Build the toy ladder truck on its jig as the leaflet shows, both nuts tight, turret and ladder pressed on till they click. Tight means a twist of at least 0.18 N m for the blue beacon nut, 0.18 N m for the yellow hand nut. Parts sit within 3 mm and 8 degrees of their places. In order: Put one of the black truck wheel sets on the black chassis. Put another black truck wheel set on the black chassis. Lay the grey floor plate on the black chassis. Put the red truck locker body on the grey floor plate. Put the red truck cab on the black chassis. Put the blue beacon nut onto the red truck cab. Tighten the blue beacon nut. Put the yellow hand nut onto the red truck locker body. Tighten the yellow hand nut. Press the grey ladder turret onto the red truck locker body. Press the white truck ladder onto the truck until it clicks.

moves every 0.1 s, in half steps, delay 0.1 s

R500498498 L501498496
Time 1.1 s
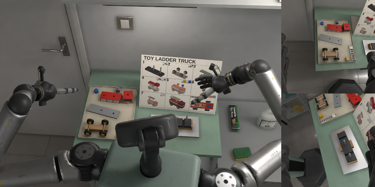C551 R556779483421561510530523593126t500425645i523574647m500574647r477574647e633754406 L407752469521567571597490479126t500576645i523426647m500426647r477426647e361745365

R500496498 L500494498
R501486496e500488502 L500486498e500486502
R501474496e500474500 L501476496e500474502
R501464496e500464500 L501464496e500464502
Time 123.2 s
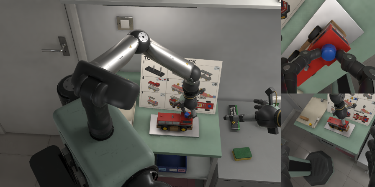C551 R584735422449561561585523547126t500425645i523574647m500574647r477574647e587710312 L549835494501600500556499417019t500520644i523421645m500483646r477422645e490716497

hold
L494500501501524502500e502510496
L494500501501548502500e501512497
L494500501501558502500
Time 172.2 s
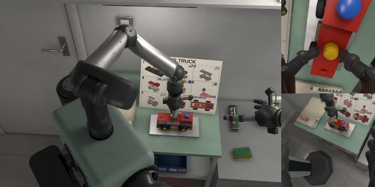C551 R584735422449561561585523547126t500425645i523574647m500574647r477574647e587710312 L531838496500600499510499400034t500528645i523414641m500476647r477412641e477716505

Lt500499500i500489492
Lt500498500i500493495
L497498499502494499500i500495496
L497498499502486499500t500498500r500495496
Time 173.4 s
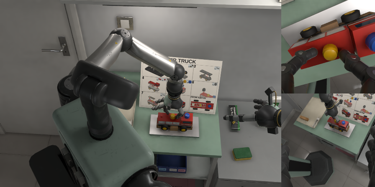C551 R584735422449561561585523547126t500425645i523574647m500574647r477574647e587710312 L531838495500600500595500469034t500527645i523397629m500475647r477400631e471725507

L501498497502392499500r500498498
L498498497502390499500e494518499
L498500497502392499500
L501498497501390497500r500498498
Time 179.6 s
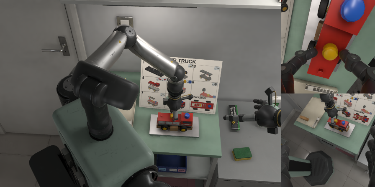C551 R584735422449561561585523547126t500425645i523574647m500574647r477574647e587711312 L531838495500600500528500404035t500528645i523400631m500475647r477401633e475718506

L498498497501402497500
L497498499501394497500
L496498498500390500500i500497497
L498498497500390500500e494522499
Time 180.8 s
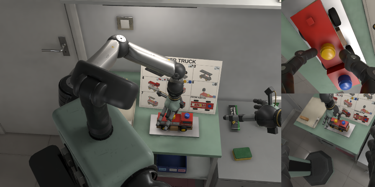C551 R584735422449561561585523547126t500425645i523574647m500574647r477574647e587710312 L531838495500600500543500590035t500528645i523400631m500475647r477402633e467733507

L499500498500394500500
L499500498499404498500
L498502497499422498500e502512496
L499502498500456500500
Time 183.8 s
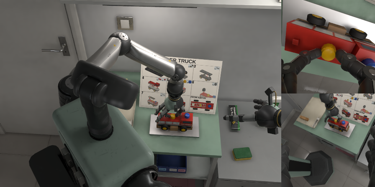C551 R584735422449561561585523547126t500425645i523574647m500574647r477574647e587710312 L531839495500600500599500483021t500521645i523420644m500482646r477419644e471726507

L497498502498610501500
L497498502500612500500i500502501r500503501
L497498502500612500500e522474493
L497498502499606503500
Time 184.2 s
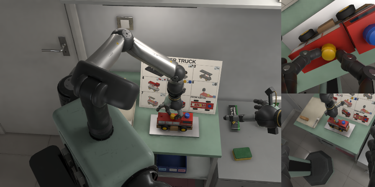C551 R584735422449561561585523547126t500425645i523574647m500574647r477574647e587710312 L531839495500600500562500421021t500521645i523421645m500482646r477422645e474720506

L497498502499596503500
L497500502500580500500
L497498502500546500500
hold
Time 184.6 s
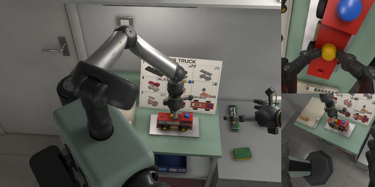C551 R584735422449561561585523547126t500425645i523574647m500574647r477574647e587710312 L531839495500600500510500400021t500521645i523422645m500482646r477423645e477716505

hold
Lt500490497m500514495
Lt500497499m500505499
Lt500501500m500499500
hold
Lm500499500
Lt500501500m500499500
Lt500502500m500497500
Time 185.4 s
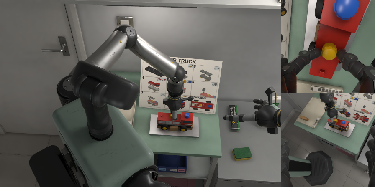C551 R584735422449561561585523547126t500425645i523574647m500574647r477574647e587710312 L531838495500600500509500400025t500524645i523422645m500481647r477423645e477716505

Lt500505500i500492496m500494500r500492496
Li500486492r500486492
Lt500504499i500486492r500486492
Lt500501500i500487491r500487491
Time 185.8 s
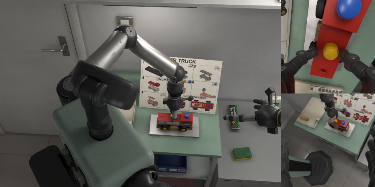C551 R584735422449561561585523547126t500425645i523574647m500574647r477574647e587710312 L531839496500600500509500400035t500528645i523411639m500475647r477412639e477716505

Lt500499500i500489492r500490493
Li500491492r500492495
L499498498500496500500r500495497
L499498498500486500500i500497497r500495496
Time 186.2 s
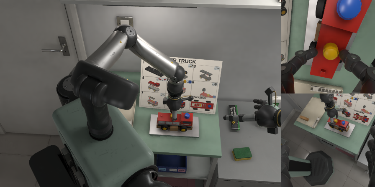C551 R584735422449561561585523547126t500425645i523574647m500574647r477574647e587710312 L531838495500600500512500401034t500527645i523401633m500475647r477400631e477716505

L497496499502466499500
L496496498502444499500
L496498498499420498500r500496496
L498498497501400497500
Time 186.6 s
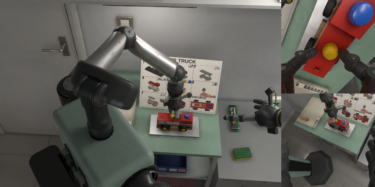C551 R584735422449561561585523547126t500425645i523574647m500574647r477574647e587710312 L531838495500600500549500413034t500527645i523401632m500475647r477400632e475719506

L498498497502392499500i500496496e491522501
L498500497502392499500r500498498
L499500498502390499500
L498500497501390497500
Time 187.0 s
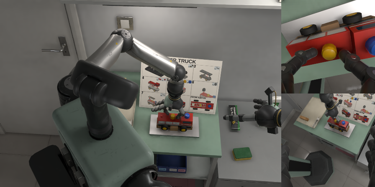C551 R584735422449561561585523547126t500425645i523574647m500574647r477574647e587710312 L531838495499600500597501477034t500527645i523401632m500475647r477400632e472725507

L499498498501392497500
L498498497502392499500
L499498498502392499500e496518498
L499498498501392497500
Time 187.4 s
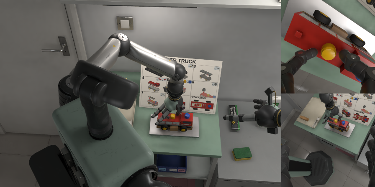C551 R584735422449561561585523547126t500425645i523574647m500574647r477574647e587710312 L531838495500600500583500556034t500527645i523401632m500475647r477401632e469730507

L499498498501392497500
L498500497500390500500
L499498498500390500500
L501498497502392499500e500516496
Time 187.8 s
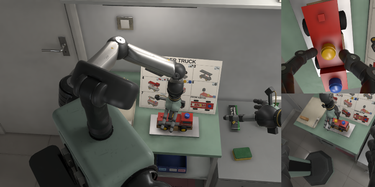C551 R584735422449561561585523547126t500425645i523574647m500574647r477574647e587710312 L531838495500600500515500599034t500527645i523401632m500475647r477401632e467734507

L499502498502404499500
L499502498499422498500
L498502497499456498500
hold
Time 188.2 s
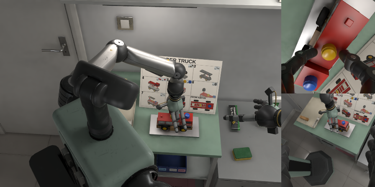C551 R584735422449561561585523547126t500425645i523574647m500574647r477574647e587710312 L531839495500600500459500591034t500527645i523401632m500475647r477401632e466737506

L499498498500498500500
hold
hold
L497498499t500498500i500497497m500502500
Lt500495500m500505500
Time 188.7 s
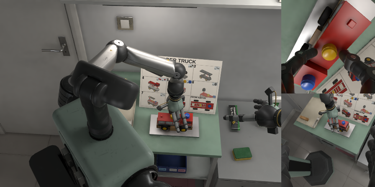C551 R584735422449561561585523547126t500425645i523574647m500574647r477574647e587710312 L532839495500600500458500591034t500527645i523401632m500475647r477401632e466737506

Lt500495500
Lt500495500m500505500
Lt500495500m500505500
Lt500500499m500505500
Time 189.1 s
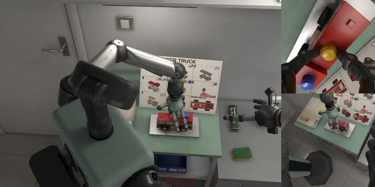C551 R584735422449561561585523547126t500425645i523574647m500574647r477574647e587710312 L531839495500600500458500591024t500523645i523401633m500481647r477401632e466737506

Lt500501500m500505500
Lt500490497i500497498m500513495r500498498
Lt500480493i500501500m500525488r500501500
Lt500473488i500504503m500534481r500504503
L497498499500506500500i500506505m500533482r500505504
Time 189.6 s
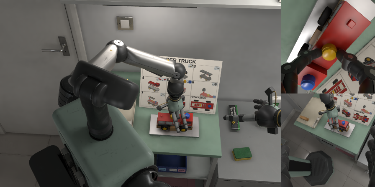C551 R584735422449561561585523547126t500425645i523574647m500574647r477574647e587711312 L531839495500600500458500591020t500521645i523402633m500483646r477403634e466737506

L497498499500530500500i500506505m500534481r500504503
L497498499500560500500t500475489i500507505r500503502
L497498499500584500500
L497498499500596500500i500504503e514478500
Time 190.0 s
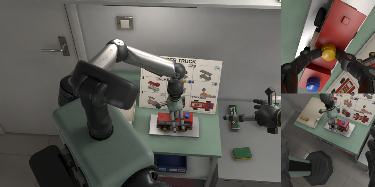C551 R584735422449561561585523547126t500425645i523574647m500574647r477574647e587710312 L531839495500600500489500599019t500520644i523409638m500483646r477411640e467736507

L497498499501600502500i500505503r500499499
L497498499501602502500
L496498500500602500500i500502501
L497498502498602501500i500502501r500497498
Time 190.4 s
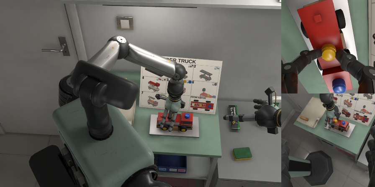C551 R584735422449561561585523547126t500425645i523574647m500574647r477574647e587710312 L531839495500600500561500579019t500520644i523415642m500483646r477415642e469731507

L497498502498588501500
L497498502500572500500
L497498502500544500500i500502501
hold
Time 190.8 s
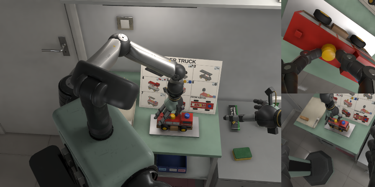C551 R584735422449561561585523547126t500425645i523574647m500574647r477574647e587710312 L531839495500600500595500530019t500520644i523415642m500483646r477415642e470728507

hold
Li500502501
L497498499502504499500
L497498499502524499500
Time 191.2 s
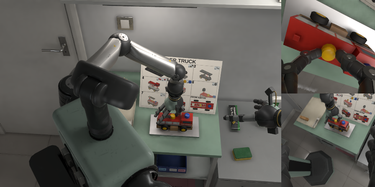C551 R584735422449561561585523547126t500425645i523574647m500574647r477574647e587710312 L531839495500600500596500527019t500520644i523417643m500483646r477414642e470728507

L497498502500548500500e511486498
L497498502498568501500
L497498502500578500500i500502501
L497498502500574500500
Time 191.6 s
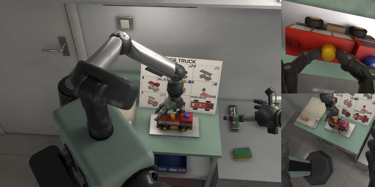C551 R584735422449561561585523547126t500425645i523574647m500574647r477574647e587710312 L531839495500600500599500488019t500520644i523418644m500483646r477414642e472725507

L497498502500560500500
L497498502500536500500
hold
hold
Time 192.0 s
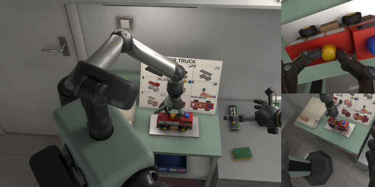C551 R584735422449561561585523547126t500425645i523574647m500574647r477574647e587710312 L531839495500600500589500453019t500520644i523419644m500483646r477414642e472723507

L496498500501516502500
L497498502501532502500
L497498502500524500500
hold
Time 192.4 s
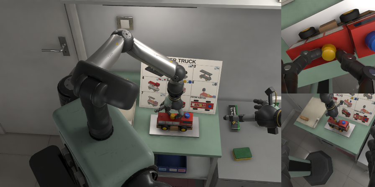C551 R584735422449561561585523547126t500425645i523574647m500574647r477574647e587710312 L531839495500600500581500442019t500520645i523420644m500483646r477414642e473722507

hold
L497498502500516500500
L497498502500530500500
L497498502500524500500
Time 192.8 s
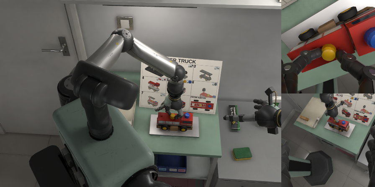C551 R584735422449561561585523547126t500425645i523574647m500574647r477574647e587710312 L531839495500600500576500435019t500520645i523420644m500483646r477414642e473722507

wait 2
Lt500481493m500527487r500498499
Lt500494498m500510497r500499500
Lt500501500m500500501
Lm500499500r500501500
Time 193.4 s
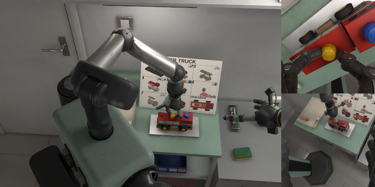C551 R584735422449561561585523547126t500425645i523574647m500574647r477574647e587710312 L531839495500600500572500430021t500522645i523420644m500483647r477413642e473722507

hold
Lt500500499m500499499
Lt500502499i500499499m500496499r500496498
Lt500506500i500492495m500492500r500494496
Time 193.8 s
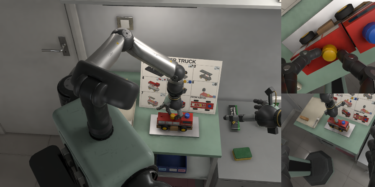C551 R584735422449561561585523547126t500425645i523574647m500574647r477574647e587710312 L531839496500600500571500430025t500524645i523420644m500481647r477419645e473722507

Lt500509500i500487492m500491500r500488492
Li500485490r500484489
Lt500503500i500486490m500496500
Lt500499500i500490493r500490493
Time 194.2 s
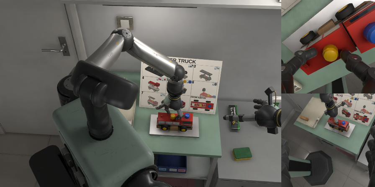C551 R584735422449561561585523547126t500425645i523574647m500574647r477574647e587710312 L531839496500600500571500430041t500532645i523407636m500473646r477409639e473722507

Li500493495
Lr500496496
Li500499499r500495495
hold
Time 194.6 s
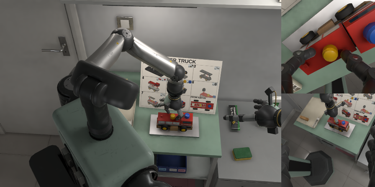C551 R584735422449561561585523547126t500425645i523574647m500574647r477574647e587710312 L531839496500600500571500430040t500530645i523398630m500472646r477401632e473722507

hold
L497492499t500497500m500503500
L496484498t500494499m500509498r500500501e504488500
L490472499503498498500t500499500m500501500r500499500
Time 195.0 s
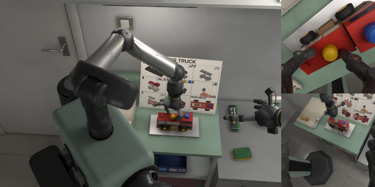C551 R584735422449561561585523547126t500425645i523574647m500574647r477574647e587711312 L531838496500600500571500430038t500529645i523400632m500473646r477398629e473720507

L480462503507496496500t500497499m500504499
L459456509513492490500t500500501i500497497m500498501
L434458515520488483500
L407470520526482474500
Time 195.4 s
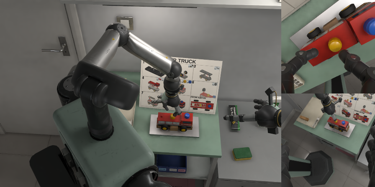C551 R584735422449561561585523547126t500425645i523574647m500574647r477574647e587711312 L523829498507599510575501434033t500527645i523400631m500476646r477398630e461715512

L389480522531478467500i500496497e355510524
L385490527529476468500e344528510
L387496538525474472500i500497497e338534493
L391504552519470481500i500499499e349526481
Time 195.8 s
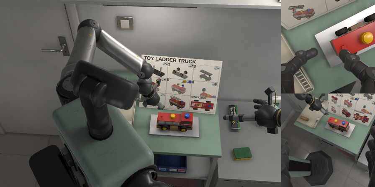C551 R584735422449561561585523547126t500425645i523574647m500574647r477574647e587710312 L502826503524592531585496447034t500527645i523398629m500475646r477398630e427719514

L396508560511470488500e371508470
L401512569507468493500e397496470
L406514575503468498500
L416518581498470501500
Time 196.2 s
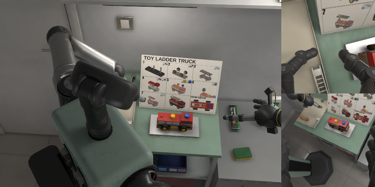C551 R584735422449561561585523547126t500425645i523574647m500574647r477574647e587711313 L480828518521587545595493468034t500527645i523397629m500475646r477398630e403719508

L424522585495470503500
L436526590489470505500
L446530595484472505500
L456534591483474506500
